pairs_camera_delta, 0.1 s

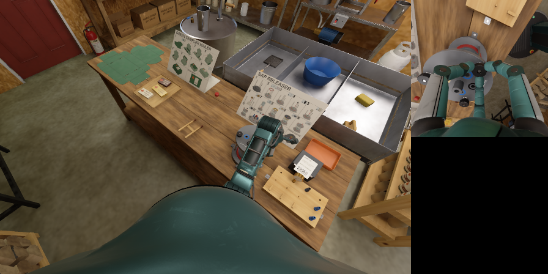R 268 55 791, 0 55 84, -78 52 -34, 24, tips 0 -20 152, 17 10 151, -18 10 152. Base. Head 1 57. Camera 900, 0 -54 -84

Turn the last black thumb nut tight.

position x=+0 y=+0 z=+0 rotation rx=+0.0 ry=+13.5 rz=+21.0 grip=-16 thumb thumb_x=+0 thumb_y=+10 thumb_z=-5 index index_x=-10 index_y=-7 index_z=-6 middle middle_x=+14 middle_y=-8 middle_z=-8 | base forward=+0 left=+0 turn_left=+0.0
